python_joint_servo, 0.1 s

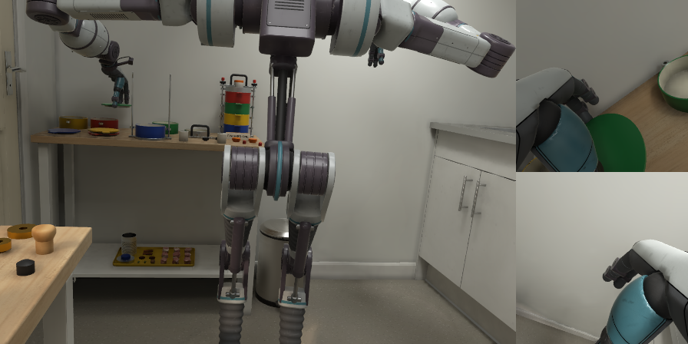R joints 78 73 -26 118 -110 88 -146, 650 -428 1159, 0 0 -100, 100 0 0, 119, tips 21 -14 152, 30 130 154, 6 130 155. L joints 59 88 -45 95 78 -38 15, 674 663 908, 6 0 -100, -100 -5 -6, 119, tips 22 24 147, 30 -138 149, 6 -113 154. Torso joints 442. Base. Camera -1186 60 1023, 98 -1 -20, 0 -100 7
right.servo_j([1.353, 1.280, -0.446, 2.056, -1.914, 1.534, -2.553])
right.gripper.move(0.119)
right.move_thumb(0.021, -0.014, 0.152)
right.move_index(0.030, 0.130, 0.154)
right.move_middle(0.006, 0.130, 0.155)
left.servo_j([1.034, 1.541, -0.793, 1.656, 1.357, -0.655, 0.255])
left.gripper.move(0.119)
left.move_thumb(0.022, 0.024, 0.147)
left.move_index(0.030, -0.138, 0.149)
left.move_middle(0.006, -0.113, 0.154)
torso.move(0.442)
base.move(0.000, 0.000, 0.000)

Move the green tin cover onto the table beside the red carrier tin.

right.servo_j([1.352, 1.280, -0.446, 2.055, -1.913, 1.533, -2.553])
left.servo_j([1.071, 1.460, -0.755, 1.622, 1.466, -0.711, 0.016])
left.gripper.move(0.114)
left.move_thumb(0.021, 0.020, 0.148)
left.move_middle(0.006, -0.105, 0.154)
